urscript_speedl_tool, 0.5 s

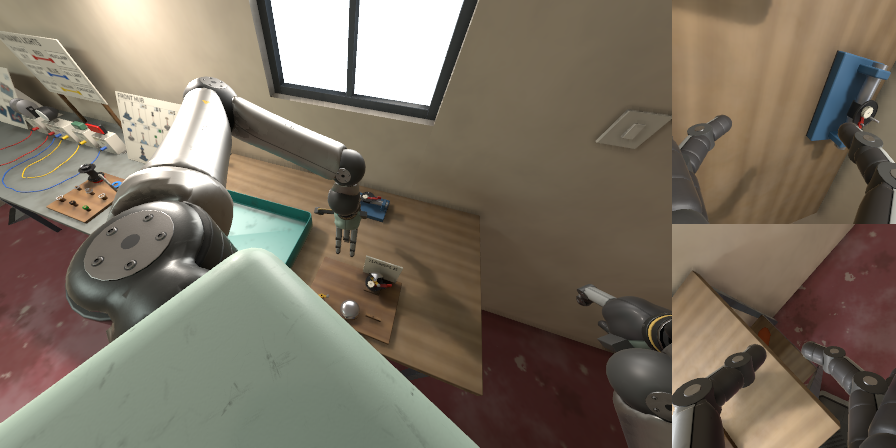R 499 446 124, 38 82 42, 45 24 -86, 30, tips 0 -25 145, 23 103 129, 0 23 147, -23 98 133. L 48 587 455, 12 91 41, 18 -42 89, 93, tips 0 58 145, 23 -101 131, 0 -53 147, -23 -103 129. Base. Head 42 52. Camera 700, 0 79 61, 100 0 0

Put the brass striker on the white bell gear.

speedl(in_tool([0.000, 0.000, 0.001, 0.00, 0.00, 0.00]), a=5) # right
rq_move(194) # right
set_thumb([0.000, 0.000, 0.000]) # right
set_index([0.000, 0.000, 0.000]) # right
set_middle([0.000, 0.000, 0.000]) # right
set_ring([0.000, 0.000, 0.000]) # right
speedl(in_tool([0.022, -0.140, -0.059, -0.01, 0.32, 0.18]), a=5) # left
rq_move(127) # left
set_thumb([0.000, -0.020, 0.000]) # left
set_index([0.000, 0.000, 0.000]) # left
set_middle([0.000, 0.024, 0.000]) # left
set_ring([0.000, 0.000, 0.000]) # left
set_base([0.000, 0.000, 0.000])
set_head([0.00, 0.00])
